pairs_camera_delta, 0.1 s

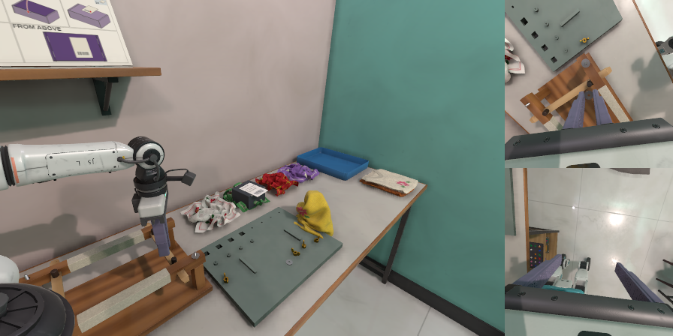R 356 167 105, 0 91 41, 66 31 -69, 128. L -226 203 601, 0 91 41, 25 40 -88, 20. Base. Head 49 24. Camera 611, 0 -91 -41

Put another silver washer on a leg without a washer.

R: position x=+0 y=+0 z=+0 rotation rx=+0.0 ry=+0.0 rz=-0.1 | L: position x=-52 y=+3 z=-10 rotation rx=+0.0 ry=-6.4 rz=-2.9 grip=-19 | base forward=+0 left=+0 turn_left=+0.0
